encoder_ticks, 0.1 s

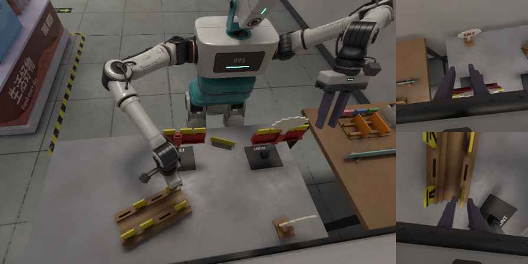R joints 109 46 -124 85 -74 71 101, 520 -317 869, 0 0 -100, -93 -36 0, 28. L joints 148 40 -117 101 -66 82 -127, 489 199 1175, 42 0 -91, 0 -100 0, 35. Torso joints 330. Base. Camera 807 -293 1676, -54 13 -83, 14 99 6
3290,2576,633,3016,1201,2859,3199,28,3731,2506,718,3197,1293,2976,603,35,330,0,0,2048

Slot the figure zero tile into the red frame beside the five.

3286,2576,632,3018,1198,2853,3201,28,3731,2506,718,3197,1293,2976,603,35,330,0,0,2048
